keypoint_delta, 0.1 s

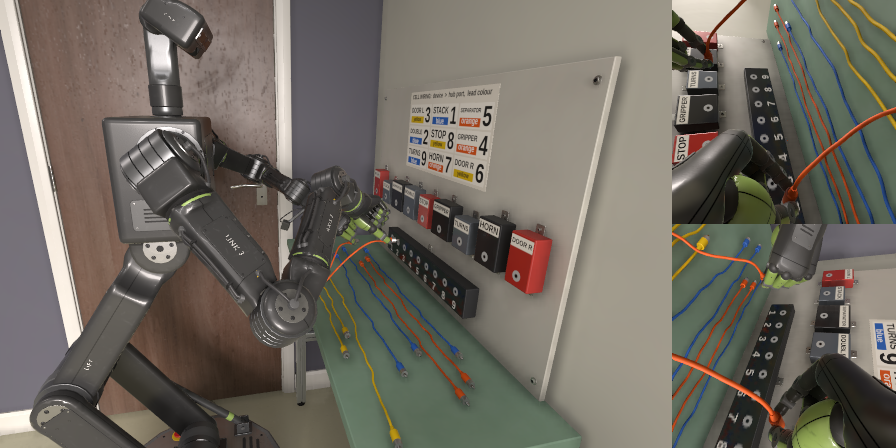R 127 288 850, 71 70 -4, 7 -1 100, 2, tips 13 34 124, 17 57 125, 7 44 65, -10 42 58, -22 41 52. L 56 377 1077, 60 69 40, -56 1 83, 2, tips 12 -34 124, 16 -58 125, 7 -44 65, -10 -42 58, -21 -41 53. Base. Camera 497, 1 29 96, 100 -2 0

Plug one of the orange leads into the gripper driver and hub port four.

R505483492501500526495501517t502513496i502487496m500501499r500501499l500500499 L509494480519500472509500477t502489497i502511497m500500499r500499498l500500499 B500500500
